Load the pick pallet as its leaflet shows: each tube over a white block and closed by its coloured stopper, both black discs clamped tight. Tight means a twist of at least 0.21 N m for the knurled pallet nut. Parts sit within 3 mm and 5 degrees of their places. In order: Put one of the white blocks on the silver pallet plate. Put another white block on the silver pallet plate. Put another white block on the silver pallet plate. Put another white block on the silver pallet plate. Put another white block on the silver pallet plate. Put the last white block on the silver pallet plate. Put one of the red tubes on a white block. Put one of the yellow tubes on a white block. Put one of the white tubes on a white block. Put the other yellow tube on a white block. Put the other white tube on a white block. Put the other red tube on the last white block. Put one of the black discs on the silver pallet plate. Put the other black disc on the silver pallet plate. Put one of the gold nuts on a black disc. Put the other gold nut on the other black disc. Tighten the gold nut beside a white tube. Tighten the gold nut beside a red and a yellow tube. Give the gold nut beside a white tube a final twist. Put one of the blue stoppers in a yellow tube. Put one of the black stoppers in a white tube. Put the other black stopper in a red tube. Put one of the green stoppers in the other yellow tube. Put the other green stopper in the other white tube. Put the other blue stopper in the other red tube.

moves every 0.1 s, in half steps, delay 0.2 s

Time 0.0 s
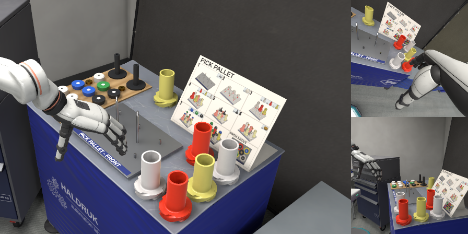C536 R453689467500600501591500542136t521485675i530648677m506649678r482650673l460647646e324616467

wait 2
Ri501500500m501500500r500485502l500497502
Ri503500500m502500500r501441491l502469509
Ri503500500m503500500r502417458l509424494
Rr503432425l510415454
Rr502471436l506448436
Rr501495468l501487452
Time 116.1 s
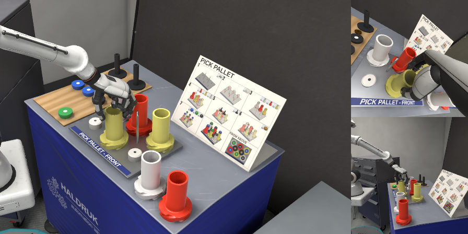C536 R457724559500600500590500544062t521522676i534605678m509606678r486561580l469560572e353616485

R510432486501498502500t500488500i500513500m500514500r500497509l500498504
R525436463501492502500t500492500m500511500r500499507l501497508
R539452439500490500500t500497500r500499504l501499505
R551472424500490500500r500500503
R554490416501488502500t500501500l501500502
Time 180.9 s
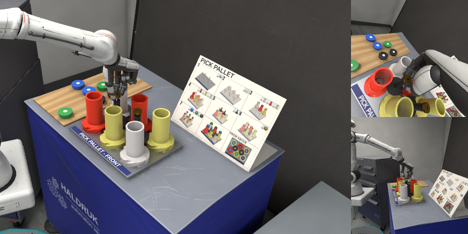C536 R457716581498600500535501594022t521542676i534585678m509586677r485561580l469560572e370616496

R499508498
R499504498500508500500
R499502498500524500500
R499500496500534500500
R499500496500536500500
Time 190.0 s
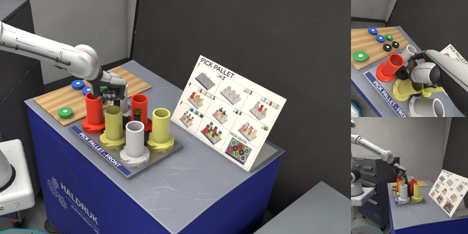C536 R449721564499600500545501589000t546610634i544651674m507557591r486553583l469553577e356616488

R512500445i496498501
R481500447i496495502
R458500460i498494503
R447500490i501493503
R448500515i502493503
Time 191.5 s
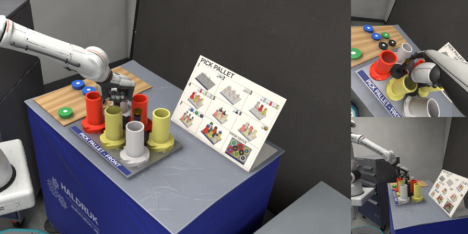C536 R456721561499600500545500590000t546610634i545663669m507557591r486553583l469553577e360615490

R498500494500500500500i499496502
Ri499495502
R499498498i500496502
R497498497i501499501
R478498487i501501500
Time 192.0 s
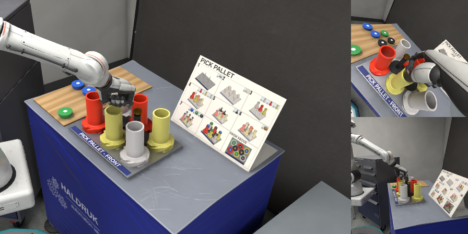C536 R457721556499600501546499589000t546610634i540656672m507557591r486553583l469553577e358615490

R459498477
R448498492
R449500517i504500499
R466500540i505502499
R491500550i503504498
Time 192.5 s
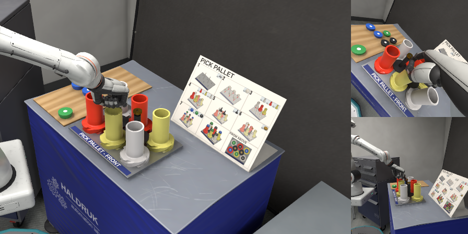C536 R450721553500600501547499588000t546610634i538654673m507557591r486553583l469553577e351616486

R518500544
R539500530i499501500
R549498505
R548498480i497499501
R532500458
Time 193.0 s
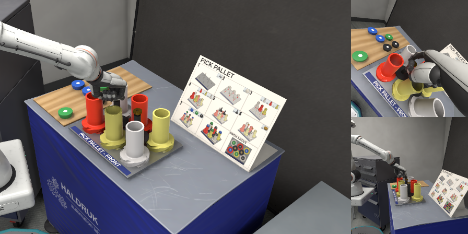C536 R451721565499600500545500589000t546610634i543658672m507557591r486553583l469553577e358615489

R513500448i496495502
R501500461
Ri500493503
R499500496i501496501
hold
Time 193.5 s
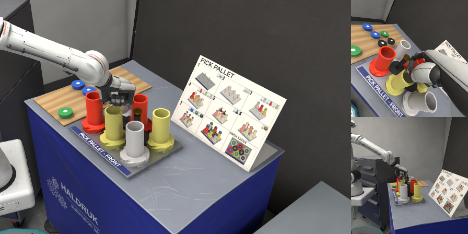C536 R456721556499600501546499589000t546610634i539656672m507557591r486553583l469553577e358615489

R497498497
R480500486i501500500
R462500478497500499500i502501500
R452500490
R450500514i504501500
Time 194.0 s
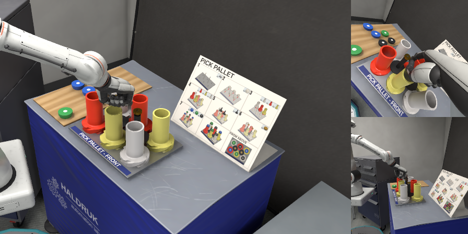C536 R455721555500600501546500589000t546610634i539653673m507557591r486553583l469553577e356616489

R467500538
R491500550i501503499
R519500546i500504498
R540500532
R551498505i498503499
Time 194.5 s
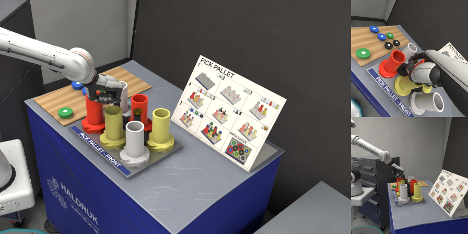C536 R446722560500600499546501589000t546610634i542653674m507557591r486553583l469553577e351616485

R552496479
R533498458i496499501
R513500448i496496502
R501500461502502499500i498495502
Ri500495502
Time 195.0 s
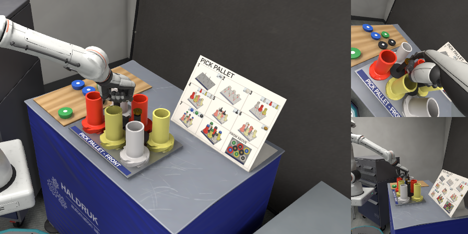C536 R457721559500600500545500589000t546610634i540662670m507557591r486553583l469553577e359615490

Ri501498500
Ri502499500
hold
hold
R501498497
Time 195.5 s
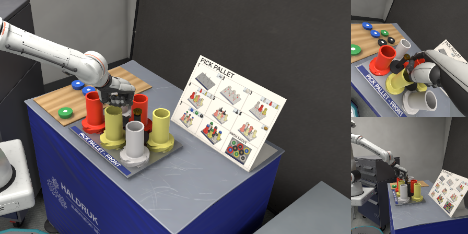C536 R457722556500600500546500589000t546610634i540655672m507557591r486553583l469553577e358615489

hold
hold
hold
R478500487
R458500479
R447498494
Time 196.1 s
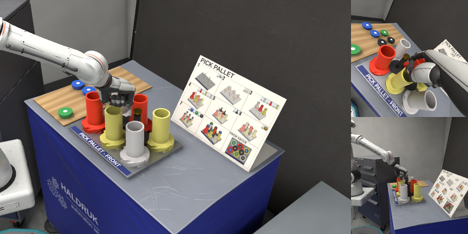C536 R457721556500600500546500589000t546610634i541656672m507557591r486553583l469553577e356616489

R449500517501498502500
R465500538i504503499
R491500550i503505498
R520500548i502507498
R540500534
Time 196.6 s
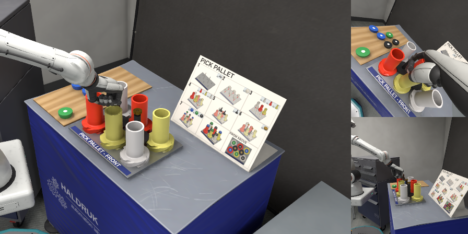C536 R445721559500600500546500589000t546610634i541653673m507557591r486553583l469553577e351616485

R549498505i499502499
R549498482i498501500
R540492475i497499500
R530484476i497496501
R514474486i499497501
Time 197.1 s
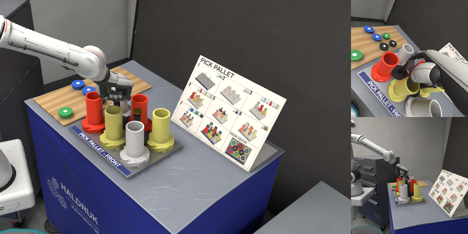C536 R455721563499600500545500589000t546610634i543661670m507557591r486553583l469553577e360615490

R505466492499506498500
R509458479499512498500
R521456458500514500500
R533472434500518500500
R544492418498524501500
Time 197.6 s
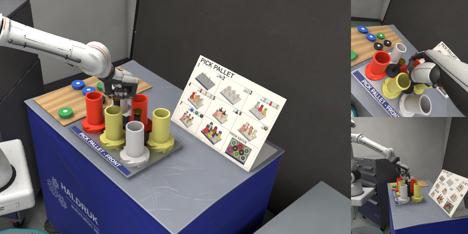C536 R461713557500600501551499586000t546610634i541656672m507557591r486553583l469553577e357615489

R547502412498524501500
R542510418498522501500
R529530445498516501500
R514546474497512499500
R499544492497508499500
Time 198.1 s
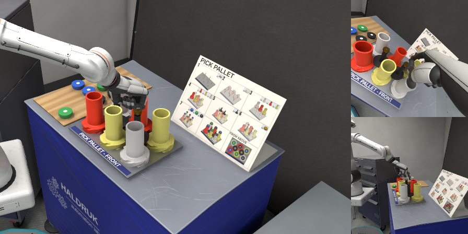C536 R471711538500600502566499575000t546610634i541656672m507557591r486553583l469553577e357615490

R490530497497504499500
R493516498
hold
hold
hold
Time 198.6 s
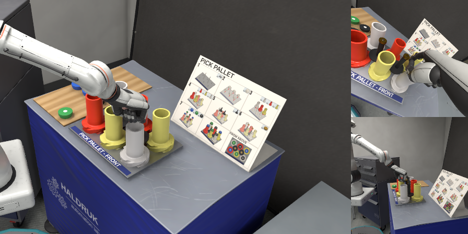C536 R472720535499600501571500571000t546610634i541656672m507557591r486553583l469553577e359615490

hold
R473500497502502499500
R448500498
R443498513
R457498533
R481500547i505503499
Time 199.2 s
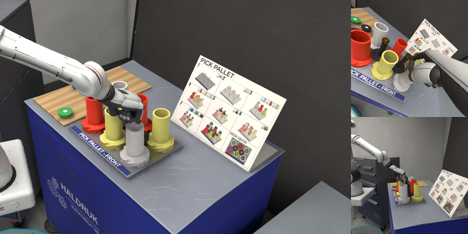C536 R465721534500600501572499569000t546610634i537655673m507557591r486553583l469553577e350616489

R509500552i504504498
R534500541i503506498
R547500519500500500500
R548498491i499501500
R539498466i498500500
